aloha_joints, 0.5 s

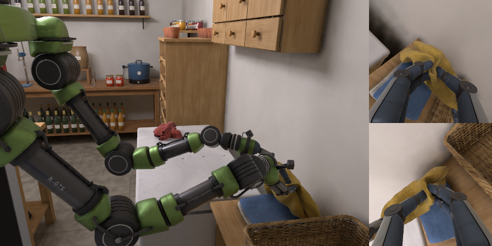R joints -9 29 82 45 -43 102, 813 -55 1024, 74 11 -66, -31 -81 -49, 0, tips 0 -12 145, 12 2 147, -12 5 147. L joints -10 25 87 32 -32 122, 807 79 1027, 76 -4 -64, 48 -64 60, 1, tips 0 15 146, 12 -3 147, -12 -4 147. Torso joints 617. Base. Camera 376 -730 1484, 14 94 -32, 99 -14 1
[-0.169, 0.445, 1.511, 0.557, -0.566, 2.127, 0.01, 0.000, 0.015, 0.146, 0.012, -0.003, 0.147, -0.012, -0.004, 0.147, -0.152, 0.505, 1.435, 0.790, -0.753, 1.780, 0.00, 0.000, -0.012, 0.145, 0.012, 0.002, 0.147, -0.012, 0.005, 0.147, 0.617, 0.000, 0.000, 0.000]

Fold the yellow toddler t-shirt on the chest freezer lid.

[-0.182, 0.348, 1.583, 0.537, -0.560, 2.152, 0.00, 0.000, -0.017, 0.128, 0.012, 0.021, 0.133, -0.012, 0.018, 0.134, -0.157, 0.411, 1.511, 0.778, -0.761, 1.800, 0.00, 0.000, 0.016, 0.129, 0.012, -0.021, 0.133, -0.012, -0.017, 0.135, 0.617, 0.000, 0.000, 0.000]
